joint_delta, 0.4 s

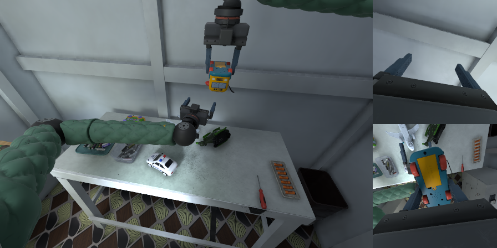R joints 115 32 -89 111 114 -95 -99, 630 -12 522, 0 0 -100, 0 -100 0, 64. L joints 67 43 -85 130 -23 -75 88, 742 46 328, 98 -20 6, 20 98 1, 109. Torso joints 671. Base. Head 9 39. Camera 148 15 690, 76 13 -64, 16 -99 0

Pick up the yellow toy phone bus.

R500500500501499500500490 L472436439418067438592501 B500500500
